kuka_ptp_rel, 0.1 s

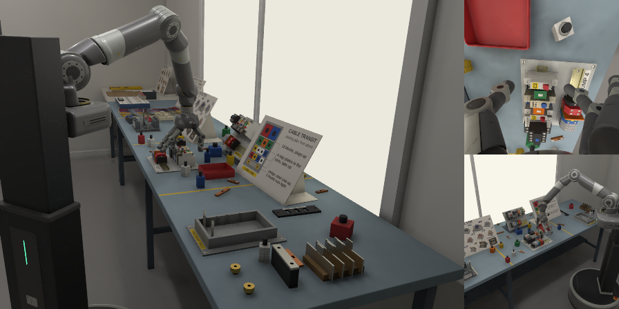R joints 28 61 29 88 -52 48 -131, 662 -86 97, 0 0 -100, -72 69 0, 98, tips 0 -66 176, 30 123 158, 0 55 178, -30 123 159. Torso joints 923. Base. Camera -879 -976 608, 88 38 -29, 40 -92 3

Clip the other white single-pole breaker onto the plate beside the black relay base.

PTP_REL {A1 0.60, A2 -2.36, A3 0.89, A4 0.70, A5 0.67, A6 1.93, A7 -1.26}
GRIP(95.8)
